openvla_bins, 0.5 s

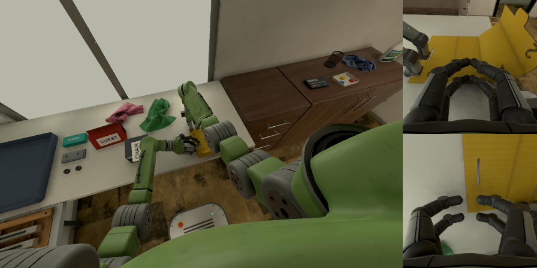R -52 -41 889, 5 65 76, 29 72 -63, 22, tips 18 -19 130, 18 19 130, -18 19 130, -18 -19 130. L -26 61 815, 83 3 56, 30 82 -49, 0, tips 18 7 145, 18 -6 146, -18 -6 145, -18 6 145. Base. Head -18 58. Camera 754, 0 -52 -85

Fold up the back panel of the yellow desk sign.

127 136 139 130 126 127 44 128 128 128 128 128 128 128 128 128 128 128 128 128 128 128 128 128 128 0 128 128 128 128 128 128 128 126 128 128 129 127 128 128 128 128 128
